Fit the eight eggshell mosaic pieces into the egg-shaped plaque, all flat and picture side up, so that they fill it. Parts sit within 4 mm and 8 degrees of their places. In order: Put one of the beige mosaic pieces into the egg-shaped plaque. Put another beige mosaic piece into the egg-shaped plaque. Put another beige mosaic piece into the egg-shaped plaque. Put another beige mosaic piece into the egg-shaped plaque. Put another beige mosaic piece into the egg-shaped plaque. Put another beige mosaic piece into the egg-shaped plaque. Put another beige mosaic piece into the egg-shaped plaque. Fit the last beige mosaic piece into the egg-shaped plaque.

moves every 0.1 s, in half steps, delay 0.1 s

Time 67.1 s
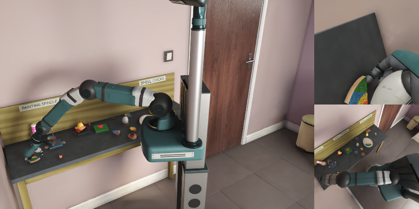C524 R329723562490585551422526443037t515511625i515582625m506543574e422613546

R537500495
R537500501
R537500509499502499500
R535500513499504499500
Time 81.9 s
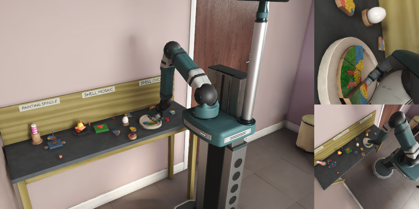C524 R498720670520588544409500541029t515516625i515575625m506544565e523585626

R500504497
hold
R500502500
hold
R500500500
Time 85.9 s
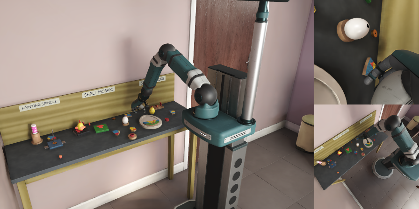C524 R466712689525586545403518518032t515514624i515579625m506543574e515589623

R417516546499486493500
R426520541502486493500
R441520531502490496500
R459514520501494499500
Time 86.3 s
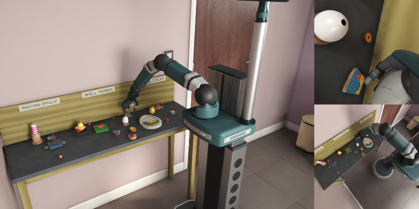C524 R449716699526585546403525508032t515514625i515579625m506543574e508605625

R477506511
hold
hold
hold
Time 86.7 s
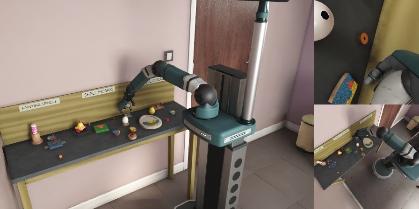C524 R443718702525584547404526505032t515514625i515579625m506543574e506612626

R500514500t500501500
R501526499
R503526500
R504516502
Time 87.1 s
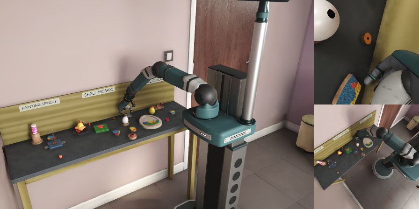C524 R443721701525584547403526505031t515515625i515579625m506543574e506614626

R510510502
R515504505500502500500
R521500510500504500500
R528500515500504500500
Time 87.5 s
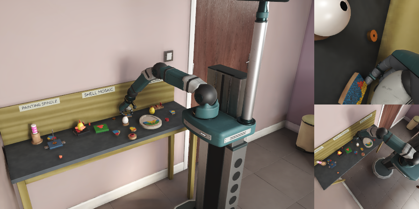C524 R445723702525584548404526506031t515515625i515579625m506543574e506616627

R532500513500506500500
R535498511500506500500
R530498508
R521496505499502499500
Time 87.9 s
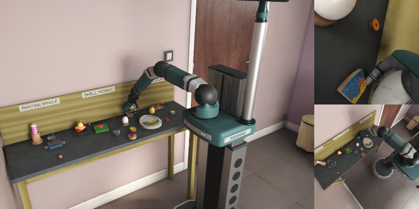C524 R452723705527584546404525510031t515515625i515579625m506543574e509613629

R510488504
R500480503
R496480501
R496484496
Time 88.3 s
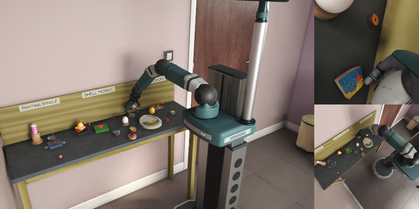C524 R454721706528584546404526511031t515515625i515579625m506543574e510611629

R495488486500498500500
R495492477
R496496470500496500500
R495498469500496500500
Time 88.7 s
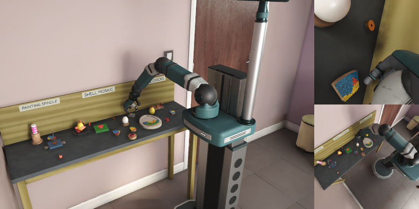C524 R453718703528584546404526510031t515515625i515579625m506543574e510607628

R496500479
hold
hold
hold
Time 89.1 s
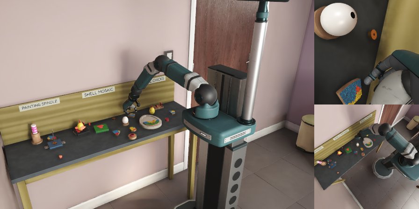C524 R452718699527584547404526508031t515515625i515579625m506543574e509605626

R499504490500498500500
R499508482
R499512484500498500500
R500516492
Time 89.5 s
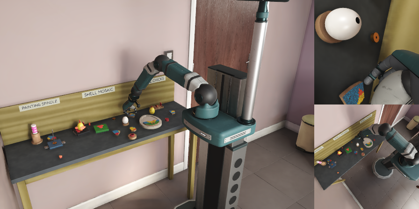C524 R452719696526584547404526507031t515515625i515579625m506543574e509604626

R500518497
R500518503
R503512509
R505504514500502500500
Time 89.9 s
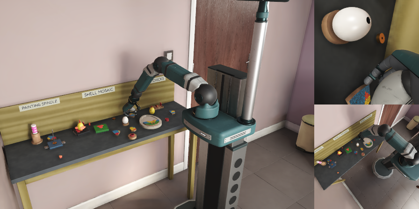C524 R452723696526584547404526507031t515515625i515579625m506543574e508607626

R505500523500504500500
R506500530500504500500
R511500534501504501500
R515500536501506501500
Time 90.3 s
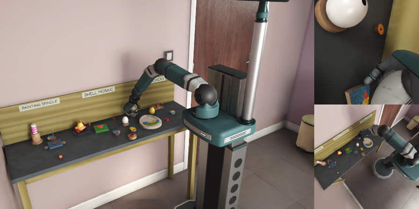C524 R454723702527584546404526509031t515515625i515579625m506543574e509610628

R519500534500506500500
R523500530500506500500
R528500526500506500500
R532500522500506500500
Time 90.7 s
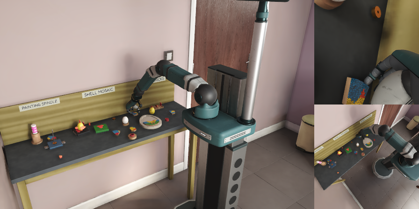C524 R458723709529584545404526514031t515515625i515579625m506543574e511613631

R535500519500506500500
R536500515500506500500
R535498508500504500500
R532498505500504500500
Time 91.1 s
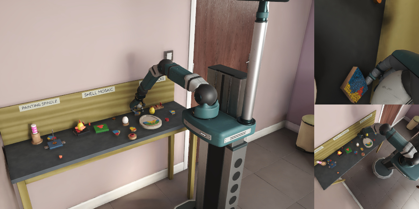C524 R465723712531584544405526518031t515515625i515579625m506543574e514612633

R518490505
R504482504
R497482503500502503500
R496484501503506506500
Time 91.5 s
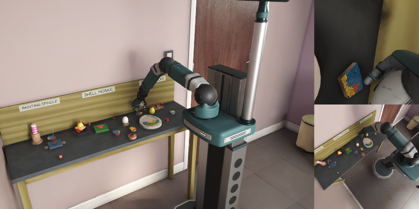C524 R468721713532584543405526520031t515515625i515579625m506543574e516609633

R496490498504510510500
R497496494505512514500
R497502489507516519500
R497502489509518524500
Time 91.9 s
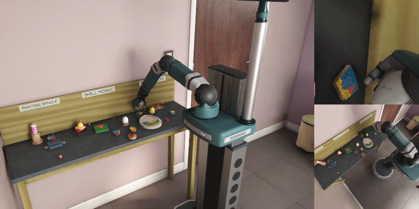C524 R467719712527586543405516528031t515515625i515579625m506543574e516606633

R499500490508516523500
R499500493505510517500
R499502496504506510500
hold
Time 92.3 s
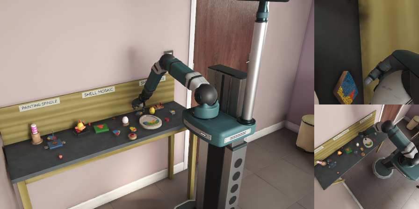C524 R466719711519587545407501538031t515515625i515579625m506543574e517604632

hold
hold
R497504491501498499500
R495508486501496499500
R495512489
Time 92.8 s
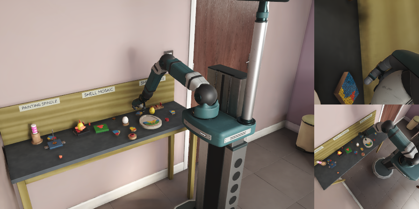C524 R466720710518587546407500538031t515515625i515579625m506543574e516604632

R497516494
R499518499
R500518500
R500512500
